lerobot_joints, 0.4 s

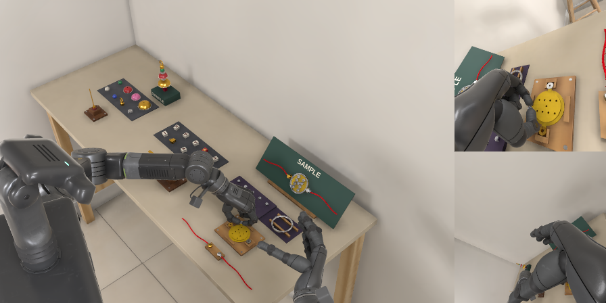R joints 34 28 -17 108 -77 48 -127, 467 -50 346, -28 94 17, 96 29 -5, 96, tips 15 -12 123, 21 106 124, 4 106 125, -13 107 122, -28 104 102. L joints 34 52 -39 99 66 -52 -11, 501 250 23, 7 -5 -100, -78 63 -8, 0, tips 17 -34 106, 19 -55 108, 7 -44 69, -10 -41 62, -21 -40 55. Torso joints 278. Camera 115 -667 1228, 26 69 -68, 92 -39 -4
{"right_j1.pos": 34.1, "right_j2.pos": 28.3, "right_j3.pos": -17.0, "right_j4.pos": 108.1, "right_j5.pos": -77.5, "right_j6.pos": 47.6, "right_j7.pos": -126.7, "right_grip.pos": 100, "right_thumb_x.pos": 14.9, "right_thumb_y.pos": -12.0, "right_thumb_z.pos": 123.1, "right_index_x.pos": 21.1, "right_index_y.pos": 105.6, "right_index_z.pos": 124.2, "right_middle_x.pos": 3.9, "right_middle_y.pos": 106.3, "right_middle_z.pos": 125.3, "right_ring_x.pos": -12.5, "right_ring_y.pos": 106.7, "right_ring_z.pos": 121.6, "right_little_x.pos": -28.1, "right_little_y.pos": 104.4, "right_little_z.pos": 102.2, "left_j1.pos": 33.8, "left_j2.pos": 52.3, "left_j3.pos": -39.0, "left_j4.pos": 98.9, "left_j5.pos": 65.7, "left_j6.pos": -51.7, "left_j7.pos": -11.1, "left_grip.pos": 0, "left_thumb_x.pos": 17.3, "left_thumb_y.pos": -34.4, "left_thumb_z.pos": 106.3, "left_index_x.pos": 19.2, "left_index_y.pos": -54.6, "left_index_z.pos": 108.1, "left_middle_x.pos": 6.6, "left_middle_y.pos": -43.6, "left_middle_z.pos": 68.9, "left_ring_x.pos": -9.5, "left_ring_y.pos": -41.0, "left_ring_z.pos": 61.5, "left_little_x.pos": -21.3, "left_little_y.pos": -40.3, "left_little_z.pos": 55.5, "t1.pos": 278.1}

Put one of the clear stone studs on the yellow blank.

{"right_j1.pos": 34.1, "right_j2.pos": 28.3, "right_j3.pos": -17.0, "right_j4.pos": 108.1, "right_j5.pos": -77.5, "right_j6.pos": 47.6, "right_j7.pos": -126.7, "right_grip.pos": 100, "right_thumb_x.pos": 14.9, "right_thumb_y.pos": -12.0, "right_thumb_z.pos": 123.1, "right_index_x.pos": 21.1, "right_index_y.pos": 105.6, "right_index_z.pos": 124.3, "right_middle_x.pos": 3.9, "right_middle_y.pos": 106.3, "right_middle_z.pos": 125.3, "right_ring_x.pos": -12.6, "right_ring_y.pos": 106.7, "right_ring_z.pos": 121.6, "right_little_x.pos": -28.2, "right_little_y.pos": 104.3, "right_little_z.pos": 102.2, "left_j1.pos": 33.1, "left_j2.pos": 52.0, "left_j3.pos": -39.2, "left_j4.pos": 98.5, "left_j5.pos": 65.5, "left_j6.pos": -51.0, "left_j7.pos": -11.4, "left_grip.pos": 1, "left_thumb_x.pos": 17.4, "left_thumb_y.pos": -37.1, "left_thumb_z.pos": 105.1, "left_index_x.pos": 19.6, "left_index_y.pos": -51.7, "left_index_z.pos": 106.6, "left_middle_x.pos": 6.6, "left_middle_y.pos": -43.6, "left_middle_z.pos": 68.8, "left_ring_x.pos": -9.6, "left_ring_y.pos": -41.2, "left_ring_z.pos": 61.5, "left_little_x.pos": -21.0, "left_little_y.pos": -40.3, "left_little_z.pos": 55.4, "t1.pos": 278.1}
